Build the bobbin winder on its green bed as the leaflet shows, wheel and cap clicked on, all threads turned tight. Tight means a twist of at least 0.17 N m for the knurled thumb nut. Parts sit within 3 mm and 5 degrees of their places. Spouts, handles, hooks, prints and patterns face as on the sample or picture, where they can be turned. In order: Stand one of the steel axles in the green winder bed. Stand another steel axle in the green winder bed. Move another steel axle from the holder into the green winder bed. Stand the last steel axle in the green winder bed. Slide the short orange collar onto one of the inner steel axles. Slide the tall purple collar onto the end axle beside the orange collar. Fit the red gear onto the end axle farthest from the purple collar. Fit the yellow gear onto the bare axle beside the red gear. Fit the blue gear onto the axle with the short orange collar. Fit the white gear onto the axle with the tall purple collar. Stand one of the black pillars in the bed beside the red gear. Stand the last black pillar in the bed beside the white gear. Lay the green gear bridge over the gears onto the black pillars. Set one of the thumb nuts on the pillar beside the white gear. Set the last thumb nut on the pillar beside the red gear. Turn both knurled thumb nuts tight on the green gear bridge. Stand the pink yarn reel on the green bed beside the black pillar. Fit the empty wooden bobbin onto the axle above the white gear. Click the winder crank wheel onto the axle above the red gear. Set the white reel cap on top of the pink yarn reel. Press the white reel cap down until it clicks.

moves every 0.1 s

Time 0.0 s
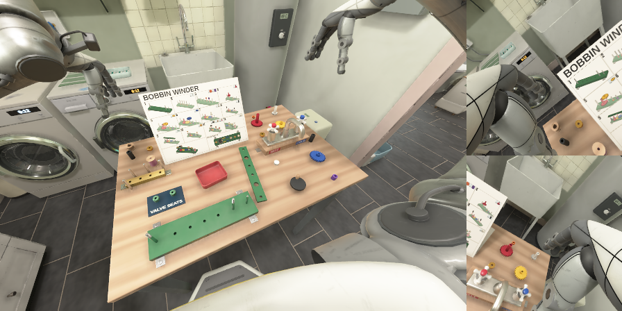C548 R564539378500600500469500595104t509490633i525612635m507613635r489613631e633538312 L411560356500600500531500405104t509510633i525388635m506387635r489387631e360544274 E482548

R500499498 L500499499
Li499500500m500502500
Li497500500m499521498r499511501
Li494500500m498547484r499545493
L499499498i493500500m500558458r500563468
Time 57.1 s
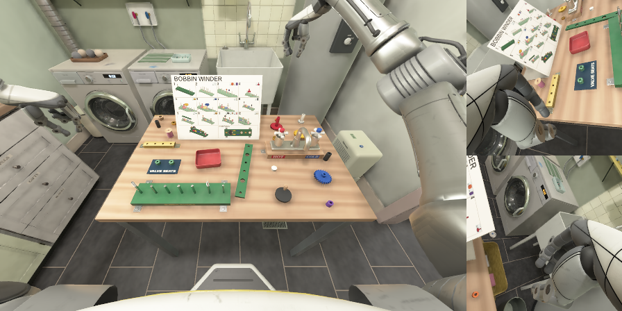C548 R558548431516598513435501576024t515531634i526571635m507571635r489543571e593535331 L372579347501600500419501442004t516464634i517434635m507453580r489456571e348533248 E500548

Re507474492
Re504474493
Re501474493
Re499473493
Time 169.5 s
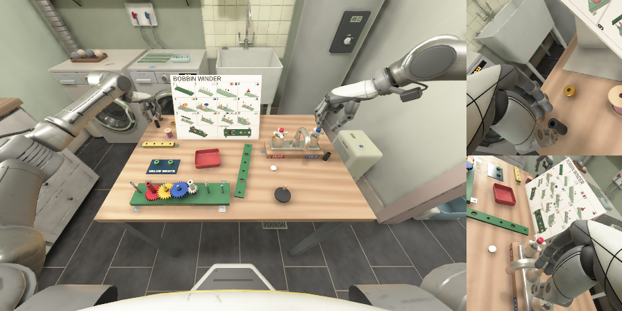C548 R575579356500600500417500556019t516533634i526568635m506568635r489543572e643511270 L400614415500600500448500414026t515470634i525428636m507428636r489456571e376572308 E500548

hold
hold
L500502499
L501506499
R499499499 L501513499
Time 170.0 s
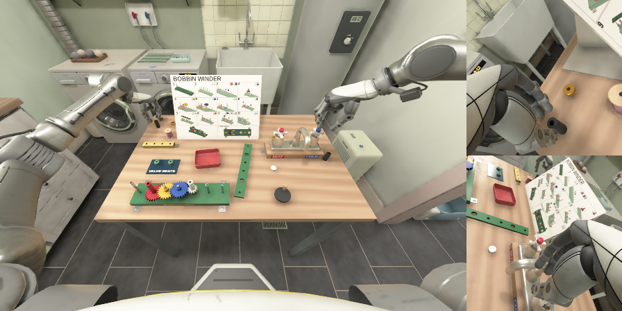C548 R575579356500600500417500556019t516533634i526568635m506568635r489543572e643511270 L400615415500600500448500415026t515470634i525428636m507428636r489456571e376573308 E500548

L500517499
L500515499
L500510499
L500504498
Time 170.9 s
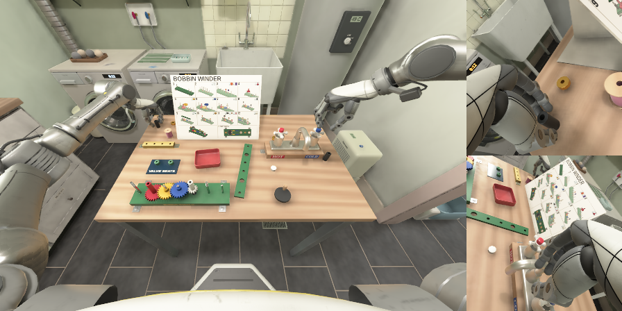C548 R575579356500600500417500556019t516533634i526568635m506568635r489543572e643511270 L400622415500600500448500414025t515470634i525429636m507429636r489456571e377576308 E500548

Li500507500
Lt501495500i500507499m500506499
Lt501494500i500507500m500506500
Lt501494500i500506500
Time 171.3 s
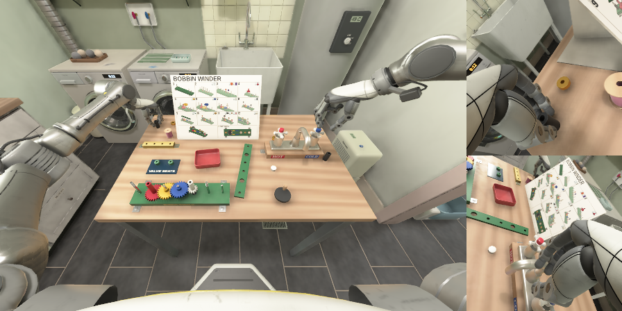C548 R575579356500600500417500556019t516533634i526568635m506568635r489543572e643511270 L400622415500600500448500415013t516466635i525437636m506436635r489456571e377576308 E500548

L500497499500501500500t500499500i500500499m500505500
L500491499500503500500t501495499i500503499m500501499
L500483498500506500500t501490497i499505498m500503498r500500499
L500469496500510500500t502487496i499507498m500503498r500500497
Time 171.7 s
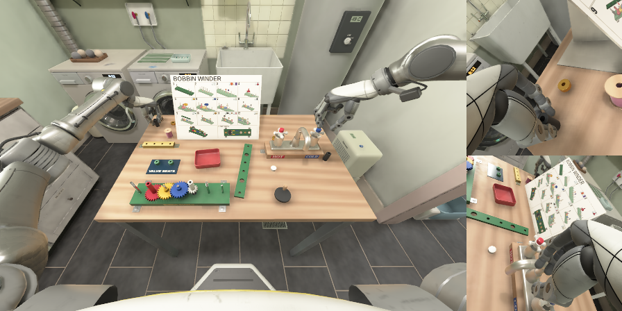C548 R575579356500600500417500556019t516533634i526568635m506568635r489543572e643511270 L400619415500600500444500417011t516465635i526438636m507438636r489456571e377574308 E500548

L502458492500515500500t501490497i499506498
L503454484500518500500t501490497m500504498r500500497
L504456474500519500500t501489497i498507498m500505498r500500497
L506466462500520499500t501488496m500505497r500500497e483485487
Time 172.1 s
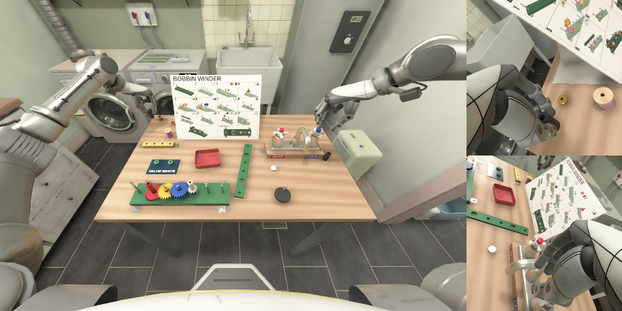C548 R575579356500600500417500556019t516533634i526568635m506568635r489543572e643511270 L401602409499600501427500432010t516464635i526438636m507438635r489456567e375566308 E500548

L507476453499520499500t501488496r500500497
L508487447499520500500t501488496r500499497
L509494446499521500500t501488496r500499497
L510499445499521499500t501488496i499508497r500499497
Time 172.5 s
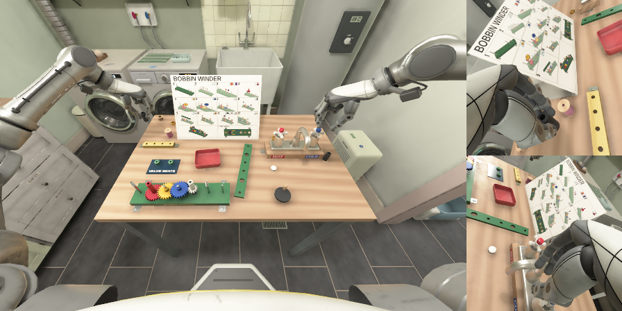C548 R575579356500600500417500556019t516533634i526568635m506568635r489543572e643511270 L405595390499600502410500456009t516464634i526438636m507438635r489455563e365564297 E500548

L510500445498520499500t501488496r500499498
L510500444498520500500t501488497
L510499445499521500500t501488497r499498499e485495476
L509500445499521499500
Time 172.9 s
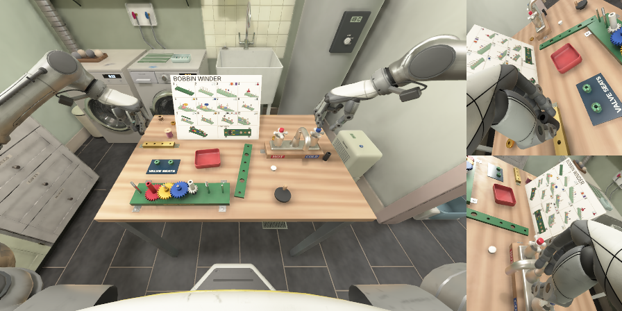C548 R575579356500600500417500556019t516533634i526568635m506568635r489543572e643511270 L409595367499600502401499484009t516464634i527439636m507438635r489454561e357563286 E500548

L509500445498520499500t501487496
L509500445498520500500
L510500445498521500500
L510500445499521499500
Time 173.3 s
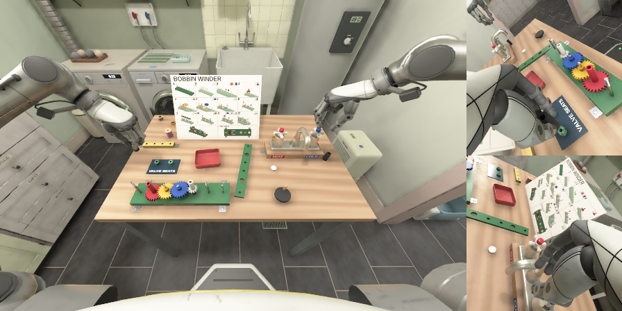C548 R575579356500600500417500556019t516533634i526568635m506568635r489543572e643511270 L414595345499600502401499513009t516464634i527439636m507438635r488453560e352560275 E500548

L510501445499519499500
L509502447499515500500e492487477
L508503452498510500500e493483477
L506505464498505500500e494488481
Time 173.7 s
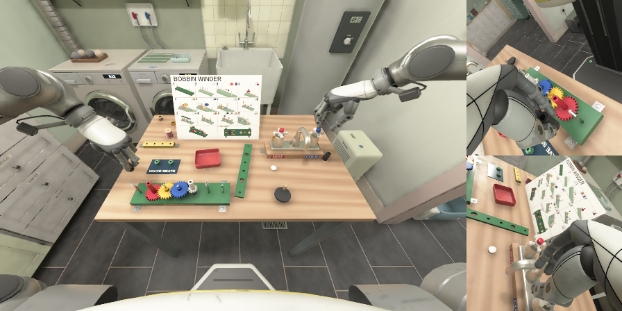C548 R575579356500600500417500556019t516533634i526568635m506568635r489543572e643511271 L417596325499600502406499534009t516464634i527439636m507438635r488453560e348555264 E500548

L504506476499502499500
L502505488
hold
L500500498499500500500
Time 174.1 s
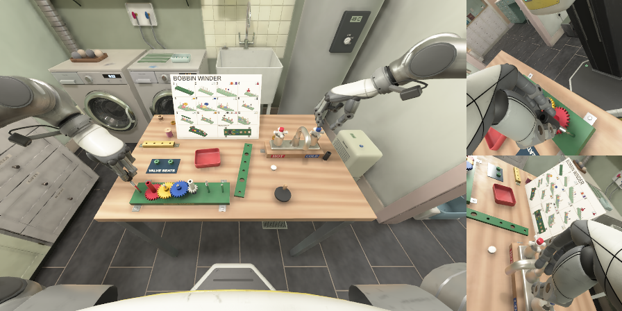C548 R575578356500600500417500556019t516533634i526568635m506568635r489543572e643511271 L419597319500600501407500536009t516464634i527439636m507438635r488453560e347552260 E500548

hold
hold
L501502500497500500500
L501505500495500500500
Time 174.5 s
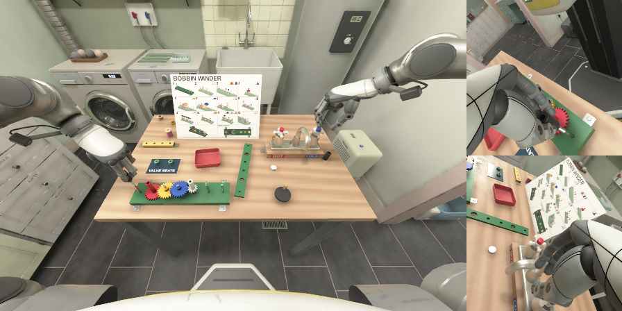C548 R575578356500600500417500556019t516533634i526568635m506568635r489543572e643511271 L419597319500600499407500536009t516464634i527439636m507438635r488453560e347553261 E500548

L500506500
L500504499
L500503498
L500503498
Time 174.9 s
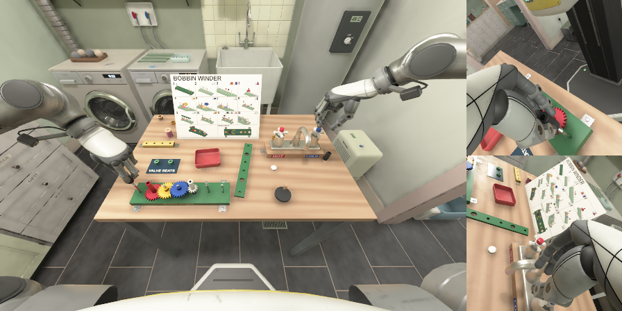C548 R575578356500600500417500556019t516533634i526568635m506568635r489543572e643511271 L419600318500600496407502536009t516464634i527439636m507438635r488453560e348555262 E500548

L500502499
hold
hold
hold
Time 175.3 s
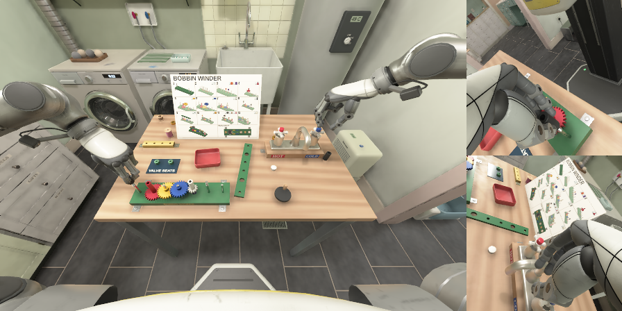C548 R575578356500600500417500556019t516533634i526568635m506568635r489543572e643511271 L419600319500600496407502536009t516464634i527439636m507438635r488453560e348555262 E500548

L500503499500502500500
L500507499500505500500
L500513499500509500500
L500517500500512500500
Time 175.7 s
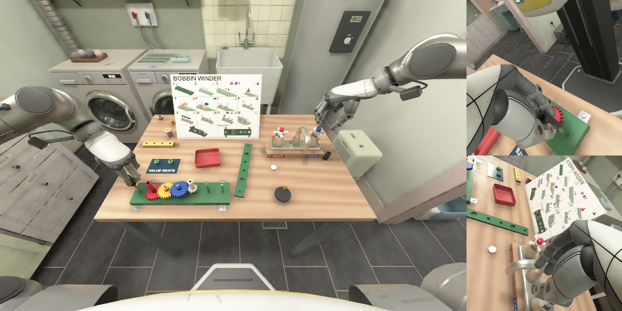C548 R575578356500600500417500556019t516533634i526568635m506568635r489543572e643511271 L419604319500600496410502544009t516464634i527439636m507438635r488453560e348558264 E500548

L500520499500514500500
L500521499500515500500
L501521499500511500500
L501519499501506500500
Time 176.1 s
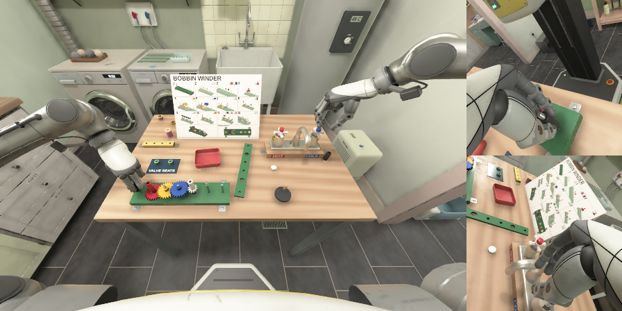C548 R575578356500600500417500556019t516533634i526568635m506568635r489543572e643511270 L419613319499600495420502559009t516464634i527439636m507438635r488453560e351567269 E500548

L500515498
L500509499
L500504499
hold
hold
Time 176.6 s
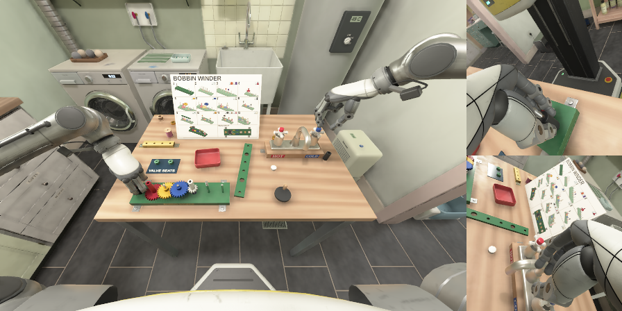C548 R575578356500600500417500556019t516533634i526568635m506568635r489543572e643511271 L419617319499600496420502560009t516464634i527439636m507438635r488453560e351569269 E500548

hold
Re503508503
Re506515503 Li497508497m500504499
Re506517503
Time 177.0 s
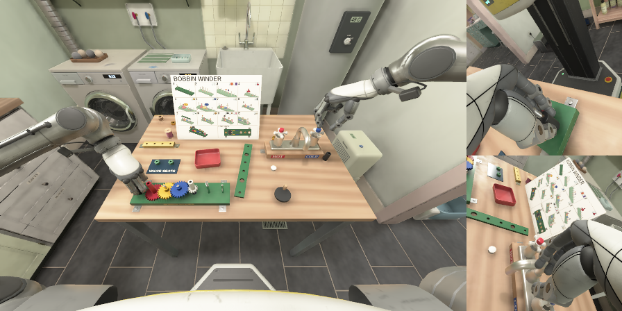C548 R575579356500600500417500556019t516533634i526568635m506568635r489543572e644514271 L419617319499600496420502560009t516464634i526439636m507438635r488453560e351570269 E500548

Re505516503
Re505517503
Re504517504
Re504517503
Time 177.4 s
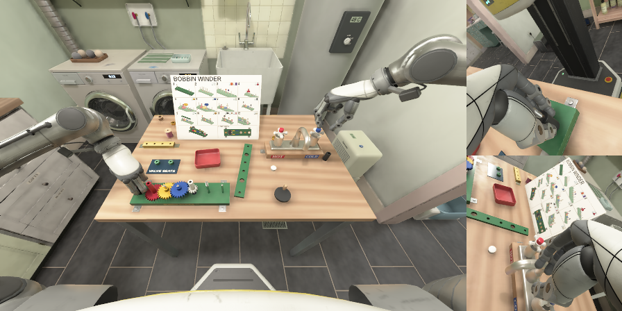C548 R575579356500600500417500556019t516533634i526568635m506568635r489543572e646521271 L419617319499600496420502560009t516464634i525438636m507438635r488453560e351569269 E500548

Re504517503
Re504519504
Re504520504
Re503520505
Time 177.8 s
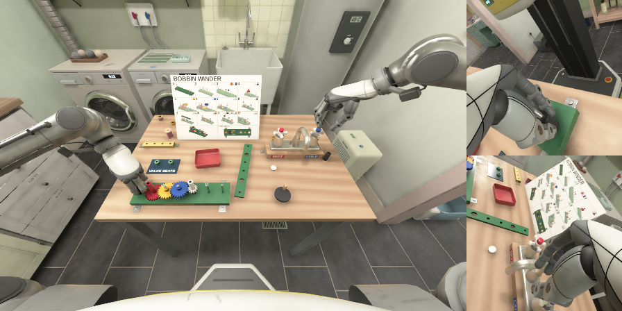C548 R575579356500600500417500556019t516533634i526568635m506568635r489543572e648528272 L419617319499600496420502560009t516464634i525438636m507438635r488453560e351569269 E500548

Re503524506
Re503526506
Re502527507
Re501532509
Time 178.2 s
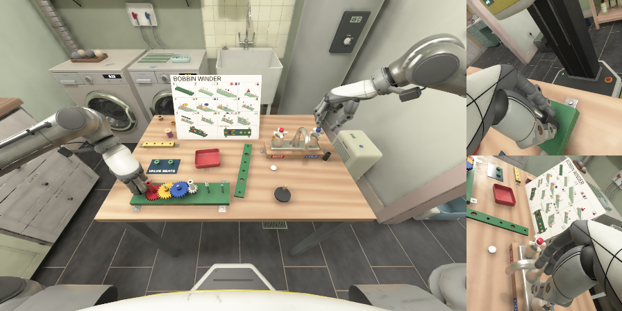C548 R575579356500600500417500556019t516533634i526568635m506568635r489543572e649538274 L419617319499600496420502560009t516464634i525438636m507438635r488453560e351570269 E500548

Re500535510
Re499530509
R500499499
hold
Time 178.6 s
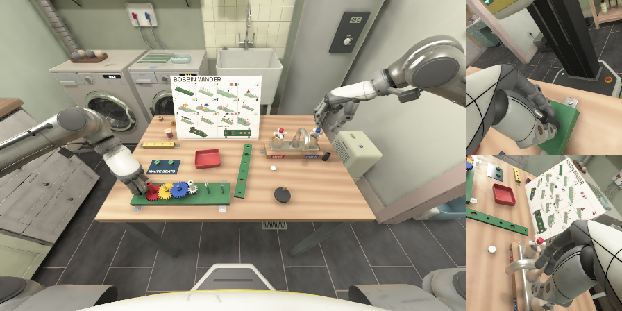C548 R575580356500600500417500556019t516533634i526568635m506568635r489543572e649549276 L418618319499600496420502560009t516464634i525438636m507438635r488453560e351570269 E500548

hold
R504499500500496500500t500497500i500503500m500503500 Lt502492498i499505498m500503499
R509499501501490500500 L500500499500501500500t500499500i500501500m500501500
R517499503502482499500 Lt500501500i500499500m500499500
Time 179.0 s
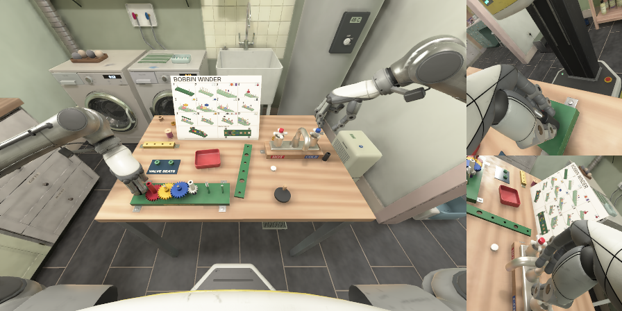C548 R578580357500600501412499548024t515530634i526571635m506571635r489543572e649550276 L419618319499600496421502561011t516465635i526438636m507438635r488453560e351570269 E500548

R524500505503475498500 L500499499500499500500
R529500507504470498500 L500493499500496500500t500501500i500499500m500499500
R530502507504468499500 L500484499500492500500i500499500m500498500
R529509506504466499500 L500471499500486500500t499504500i499496500m500495500
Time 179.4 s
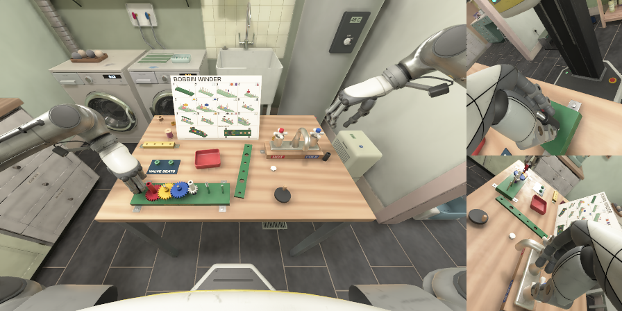C548 R589580360500600507400499507025t515530634i526571635m506571635r489543572e648553280 L419614318499600496416502554014t516466635i526436636m507436635r488453560e350568267 E500548

R525517505504466499500 L500460499501481500500t499505499i500491499m500492499r500502504
R520524503504466500500 L498452500501477500500t499503499i500493499m500494500r500501505
R514528502503466500500 L496449501501475500500i500496500m500498501r500501506
R509531501503467500500e486516523 L490451505501474499500t500499500i500500501r501501506
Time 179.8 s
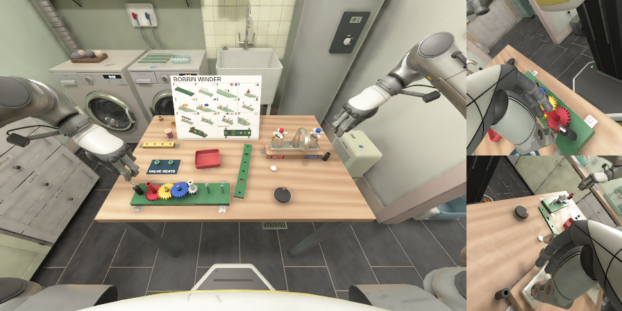C548 R597591362493599511409499459025t515530634i526571635m506571635r489543572e643561288 L418594319500600498403500523025t515470634i525429635m507429636r488454566e347552259 E500548

R506532501504467501500e488506520 L483455511501474499500i500501500m500501500r501501505e499453473
R503533500504466501500e489497518 L473463517500474500500r501502504e502457476
R502531500503467502500e489491519 L466472523501474500500
R501530500502470502500e489494517 L461485526501474500500
